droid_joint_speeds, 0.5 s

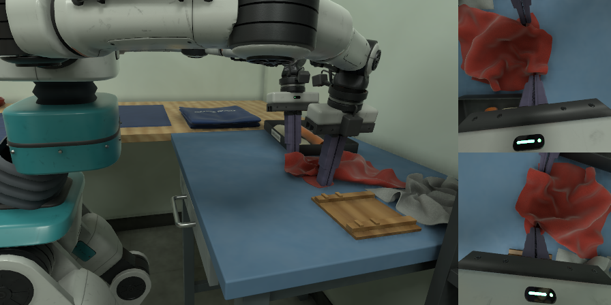R joints 93 38 -99 76 -78 77 -51, 555 -206 835, 1 18 -98, 100 -5 0, 2. L joints 92 -1 -101 50 -73 74 -46, 565 -50 836, -1 -21 -98, -100 6 0, 3. Torso joints 292. Base. Camera 163 -715 1087, 30 90 -31, 95 -31 3

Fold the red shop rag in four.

[0.00, -0.01, 0.00, -0.03, 0.00, 0.00, -0.01, 0.97, 0.00, -0.02, 0.00, -0.04, 0.00, 0.01, -0.02, 0.95, 0.000, 0.000, 0.000, 0.000]
